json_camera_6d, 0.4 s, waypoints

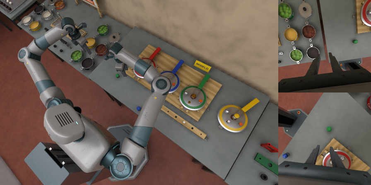R -99 -150 1157, 12 38 92, 14 -92 36, 44. L -387 -309 1186, 14 37 92, 77 54 -34, 38. Base. Camera 1961, -12 -37 -92
{"right": {"position": [-0.099, -0.150, 1.157], "rotation": [-0.982, -0.087, 0.165, 0.142, -0.922, 0.360], "gripper": 0.044}, "left": {"position": [-0.387, -0.309, 1.186], "rotation": [0.622, -0.756, 0.205, 0.770, 0.542, -0.337], "gripper": 0.038}, "base": [0.000, 0.000, 0.000]}

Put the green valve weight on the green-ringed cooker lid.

{"right": {"position": [-0.170, -0.164, 1.188], "rotation": [-0.985, -0.068, 0.158, 0.120, -0.928, 0.354], "gripper": 0.044}, "left": {"position": [-0.387, -0.309, 1.186], "rotation": [0.622, -0.755, 0.207, 0.770, 0.543, -0.334], "gripper": 0.038}, "base": [0.000, 0.000, 0.000]}
